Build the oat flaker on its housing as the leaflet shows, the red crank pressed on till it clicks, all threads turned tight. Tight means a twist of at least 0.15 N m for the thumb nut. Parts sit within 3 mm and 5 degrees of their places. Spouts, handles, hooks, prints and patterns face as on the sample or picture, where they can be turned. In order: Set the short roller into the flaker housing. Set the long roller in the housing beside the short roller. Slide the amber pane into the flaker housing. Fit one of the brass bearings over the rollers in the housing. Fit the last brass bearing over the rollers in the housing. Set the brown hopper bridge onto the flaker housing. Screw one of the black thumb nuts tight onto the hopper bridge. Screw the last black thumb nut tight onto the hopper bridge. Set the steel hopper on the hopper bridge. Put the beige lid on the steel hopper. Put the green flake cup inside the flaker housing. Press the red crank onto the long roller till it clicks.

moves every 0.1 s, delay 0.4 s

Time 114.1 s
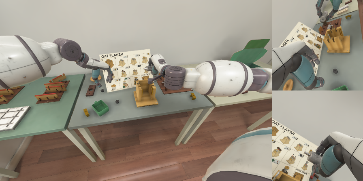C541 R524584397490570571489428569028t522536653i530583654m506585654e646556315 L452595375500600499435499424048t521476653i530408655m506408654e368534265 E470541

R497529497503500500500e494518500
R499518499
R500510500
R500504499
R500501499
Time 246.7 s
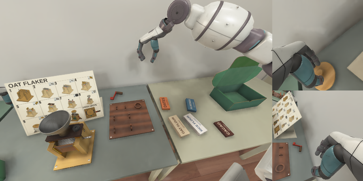C541 R517564392500600502414499551040t521528653i530588655m506589654e635541327 L310632366501600499504499400034t521469653i530417655m506414654e353557239 E470541

Lt500495500i500501499m500505500
Lt500500499m500505500
Lt500496499i500505499m500501500
Lt501490497i500510498m500502498
Lt501488497
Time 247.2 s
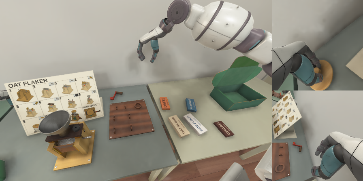C541 R517564392500600502414499551040t521528653i530588655m506589654e635541327 L310637366501600499504499400019t521463654i530426656m506422655e354559240 E470541

Lt501487497m500503499
Lt502487497i499508498m500503499
L500495500m500504499
L500490499i500509497m500504498
L502482494500501500500t500489497m500506498e493486489
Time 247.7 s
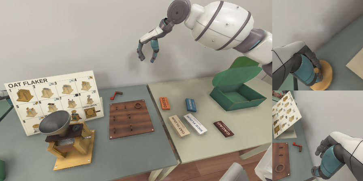C541 R517564392500600502414499551040t521528653i530588655m506589654e635541327 L310637366501600499504499400016t521462653i530429655m506423654e354559240 E470541

L505476486500502500500t499490497m501509497
L510472473500504500500t499489497m501510496
L514473462500505500500t499488497m501511496
L517475454500506499500t499487496i499502499e482484446
L518476452500507499500t498487496i499503499m501512495e486485444
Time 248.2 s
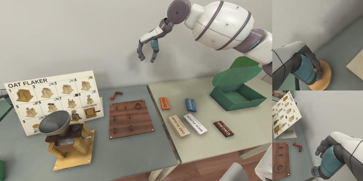C541 R517564392500600502414499551040t521528653i530588655m506589654e635541327 L311631364500600499503499400008t523457652i530436653m505421655e351554234 E470541

L519477451500508499500e489488446
L519476451499508499500t498490497i500505499m501510496e493490446
L519477451499507499500t501491497i500507498m500499501e495491449
L519477451499507499500t500506502i501496502m499494504e498491449
L519477451499507498500t500502502i500499501m499498503e500493452
